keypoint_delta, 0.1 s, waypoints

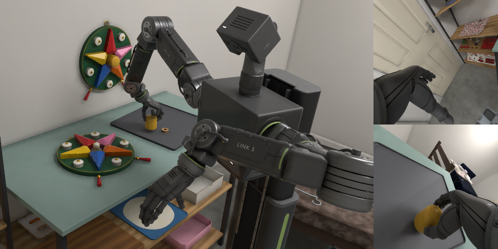R -80 764 1586, 0 100 0, 93 0 37, 44, tips 13 11 104, 20 68 105, 5 67 105, -8 34 53, -18 33 48. L 5 573 713, 0 100 0, 86 0 51, 81, tips 13 10 103, 18 -89 104, 3 -90 105, -11 -90 102, -24 -88 86. Base. Camera 831, 5 44 90, 99 -10 0

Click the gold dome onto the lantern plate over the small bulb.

R472454495517500498484500503t504541485i498476495m500477493r500500498l501500498 L500500498500501501500501501 B500500500
